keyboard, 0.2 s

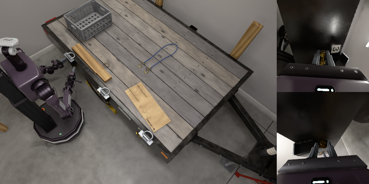R -595 1607 1141, 3 11 99, -12 99 -11, 30. L -705 1613 1275, 80 -31 51, -23 -95 -21, 18. Base. Camera 2246, 3 88 48, 100 -4 0

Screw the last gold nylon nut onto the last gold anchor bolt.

R> r1 s12 L> a2 w2 x18
